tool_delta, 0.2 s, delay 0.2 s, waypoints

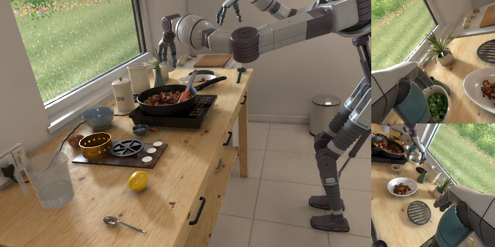R 272 247 2038, 0 100 0, -96 1 -29, 119, tips 21 -14 152, 30 130 154, 6 130 155. L -132 388 1637, 0 100 -1, 57 0 -82, 89, tips 21 -3 153, 30 -112 155, 5 -113 154. Base. Camera 1461, -4 43 90, 100 10 0

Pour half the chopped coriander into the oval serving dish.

R500500500500500500500t500500500i500500500m500500500 L592486539500501518485t500484500i499511500m500506500 B500500500
